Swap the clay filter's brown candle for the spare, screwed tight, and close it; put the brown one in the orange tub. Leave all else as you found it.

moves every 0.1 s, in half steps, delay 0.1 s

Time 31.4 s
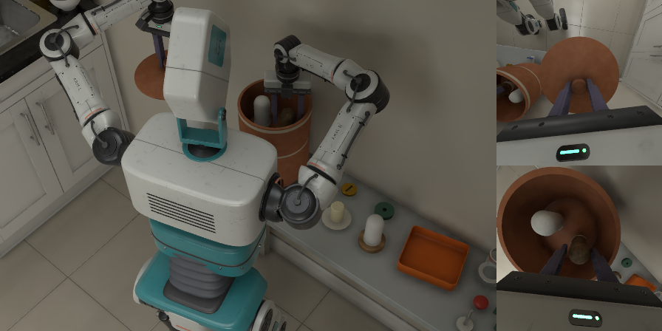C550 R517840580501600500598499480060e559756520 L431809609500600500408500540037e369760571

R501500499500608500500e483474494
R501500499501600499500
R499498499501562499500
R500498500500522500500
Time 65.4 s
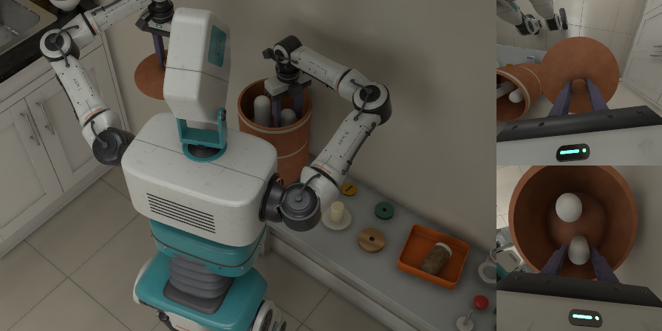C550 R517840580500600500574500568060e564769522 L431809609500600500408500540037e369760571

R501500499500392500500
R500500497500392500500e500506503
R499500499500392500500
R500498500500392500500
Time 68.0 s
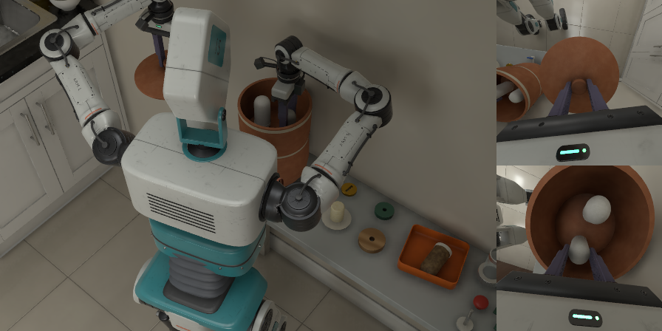C550 R517840580500600500562500579049e565769522 L431809609500600500408500540037e369760571

R500500500499608499500
R500500500499608499500
R500500500500608500500e493480499
R500500500500606500500
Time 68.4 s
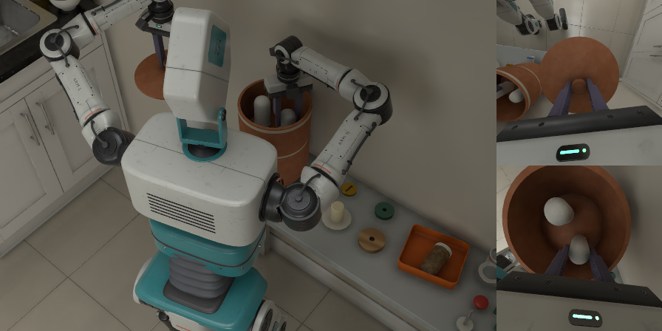C550 R517840580500600500600500508049e564766521 L431809609500600500408500540037e369760571

R500500500499606499500
R500500500499606499500
R500500500499608499500
R500500500499608499500
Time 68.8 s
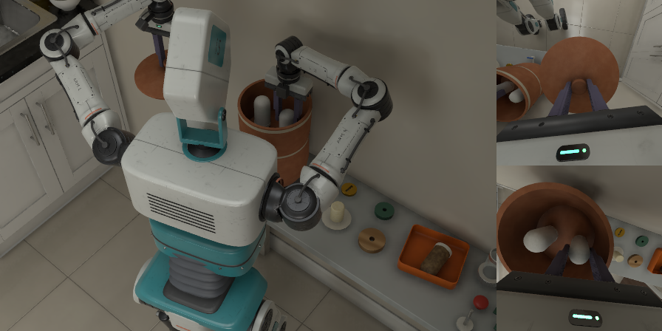C550 R517840580499600500581500441049e563763521 L431809609500600500408500540037e369760571

R500500500499604499500
R500500500499592499500e486478500
R500500500499578499500
R500500500499562499500
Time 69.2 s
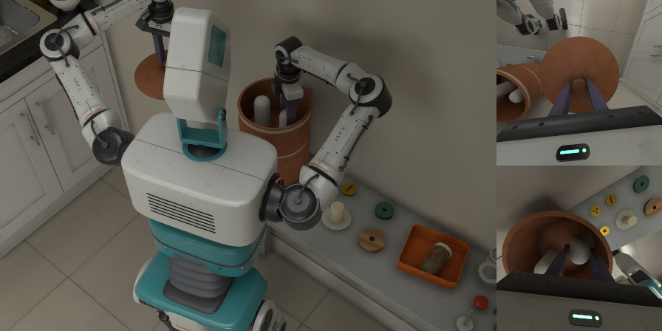C550 R517840580499600500517500401049e561759520 L431809609500600500408500540037e369760571

R500500500499546499500
R500500500499526499500
hold
hold
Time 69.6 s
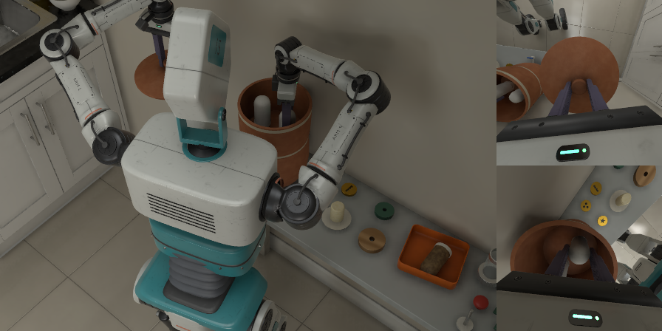C550 R517840580500600500484500401049e560757520 L431809609500600500408500540037e369760571

R500500500499504501511
hold
hold
hold
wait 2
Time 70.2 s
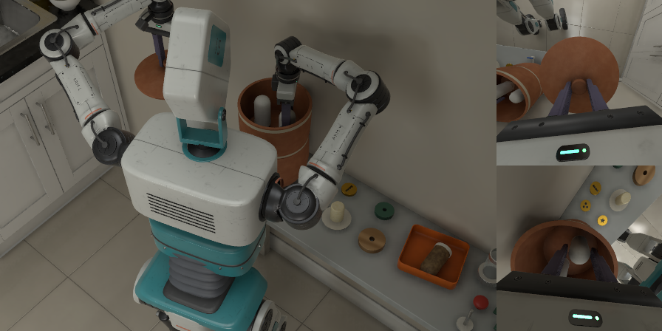C550 R517840580500600500483500402060e560758520 L431809609500600500408500540037e369760571

R500496497500502500500 L503494497
R500480497 L521494493
R500458500 L544496487
R501434499 L568496481e542480514
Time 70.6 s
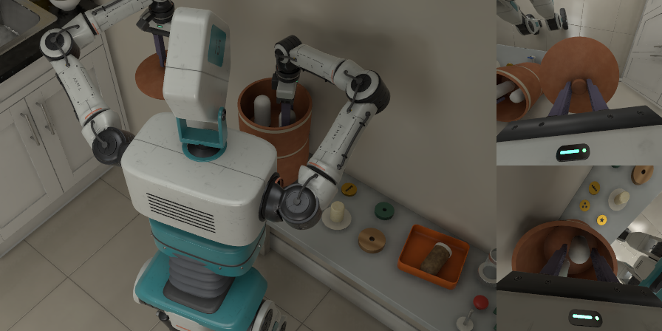C550 R517839580500600500482500402060e560757520 L433809608500600500408500540037e370759572

R503418494 L585496475e556476517
R514420477 L593494472e566476519
R529436455 L596496472e572478516
R541462434 L598496474e575478513
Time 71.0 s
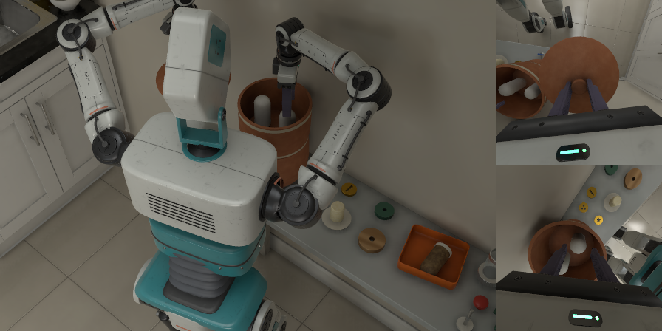C550 R518823578500600500482500402060e560750515 L450809603499600500408500540037e382755576

R548484421 L596496472e578482510
R553494417 L599494472e582484506
R551496415 L596496472e586488502
R551494415 L598496474e588490498
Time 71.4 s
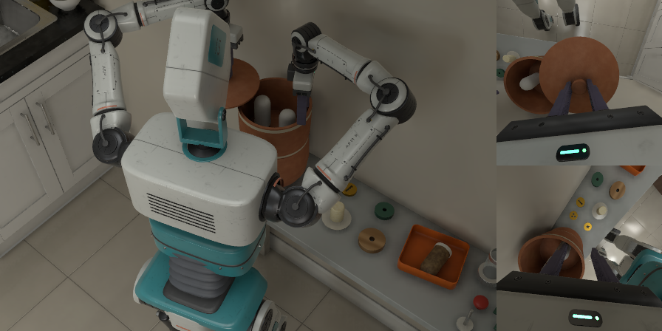C550 R530817559500600501482501402060e575747496 L475809597499600500408500540037e405750578

R551494415 L596496472e589494493
R553496417 L596496472e589496488
R553496417 L593498475e589500482
R550494420 L582504478e578506482
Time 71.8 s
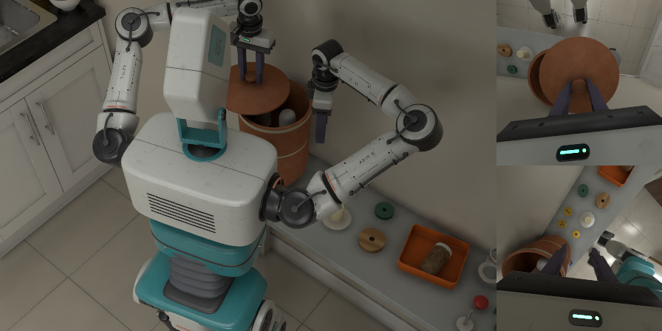C550 R541816541499600501481501402060e585752476 L497810590499600499408500540037e426750576

R546496427 L562514481e558512488
R534496444 L533524490e530512496
R521498462 L508530497e504512504
R510498482 L497526503e496510507
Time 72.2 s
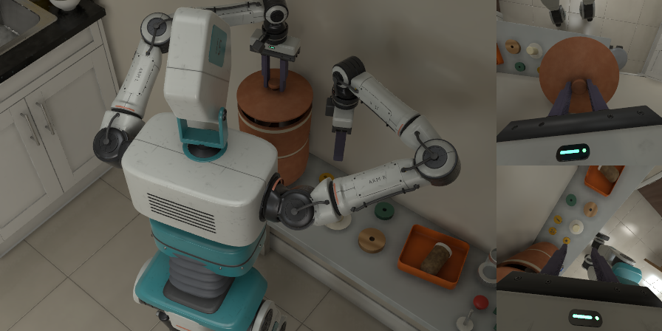C550 R549815528499600501482501402060e589757464 L508813587499600500408500540037e434752574

L497518503e496506504
R500500500499500499500 L500514500e497506503
L500512497e497506503
L499504499e499502501
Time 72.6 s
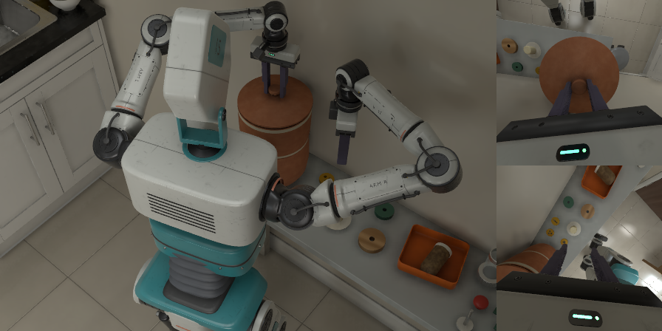C550 R551815525500600500482500402060e590758462 L508819587500600500408500540037e434754576

Le499498499
hold
hold
L500500500500500500533
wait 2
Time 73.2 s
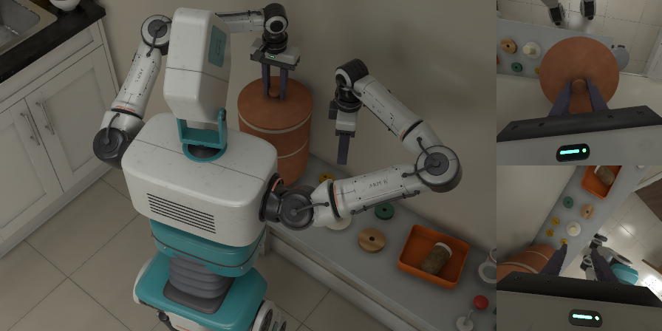C550 R550815525500600500482500402060e590758462 L508820587500600500408500540037e434755576

hold
hold
hold
L499498499
L500484500
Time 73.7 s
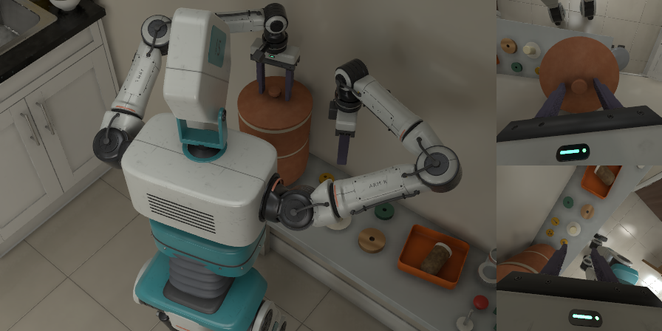C550 R550815525500600500482500402060e590758462 L508820587500600500408500540070e434755576

L499466499
L493446496
L480436491
L458444483e458464494
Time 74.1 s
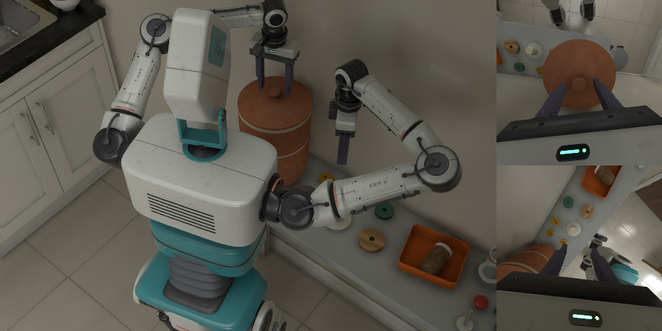C550 R551815525500600500482500402060e590758462 L507813587500600500408500540070e433752574

L436460473
L429470471
L435476471
L452484477
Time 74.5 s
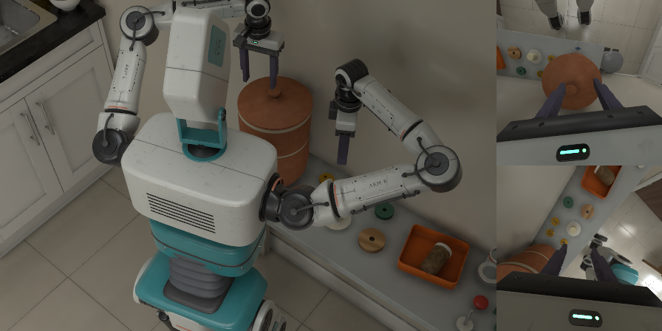C550 R550815525500600500482500402060e590758462 L493803581500600500408500540070e417745574

L469488486
L484494493
hold
hold
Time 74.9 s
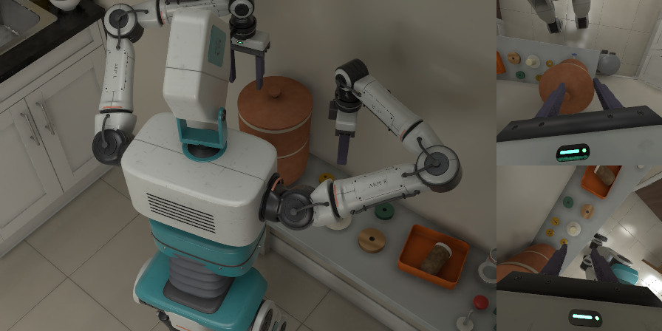C550 R550815525500600500482500402060e590758462 L487800578500600500408500540070e413744574

hold
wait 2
L499502501
hold
hold
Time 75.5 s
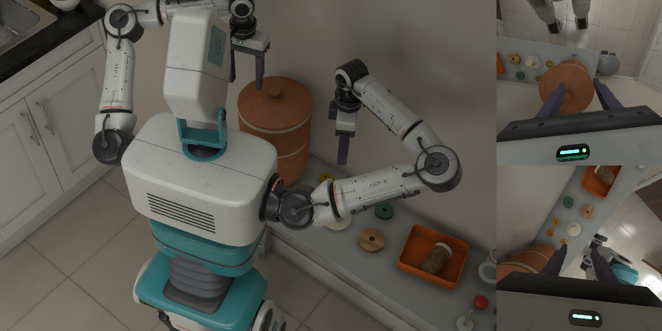C550 R550815525500600500482500402060e590758462 L487801578500600500408500540070e413744574

hold
hold
hold
hold
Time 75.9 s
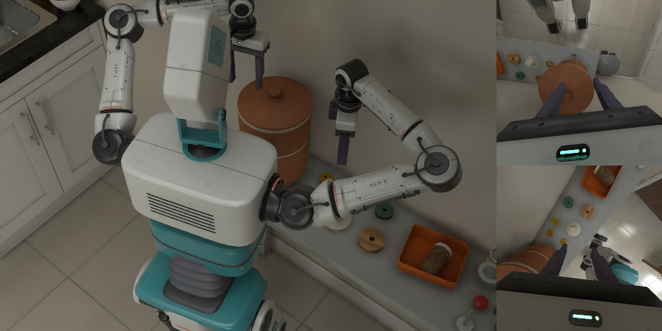C550 R550815525500600500482500402060e590758462 L487801578500600500408500540070e413744574

hold
hold
hold
hold
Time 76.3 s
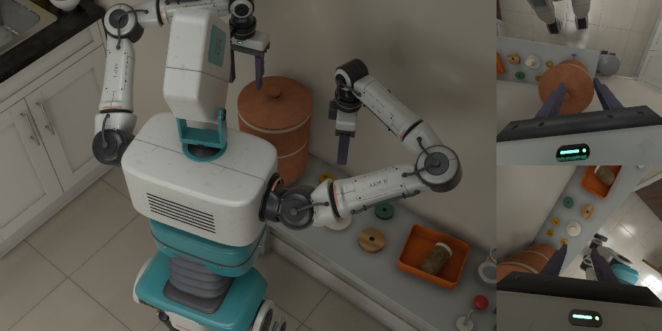C550 R550815525500600500482500402060e590758462 L487801578500600500408500540070e413744574

done
